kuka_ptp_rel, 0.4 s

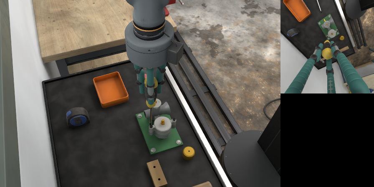R joints 1 -5 51 49 -29 97 -127, 692 29 1210, -2 1 -100, -98 -20 2, 31. Torso joints 983. Base. Camera 850 457 1775, -18 -60 -78, -95 32 -2

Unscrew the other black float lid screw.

PTP_REL {A1 -9.20, A2 12.98, A3 -1.77, A4 3.56, A5 2.32, A6 -3.36, A7 48.00}
GRIP(0.9)
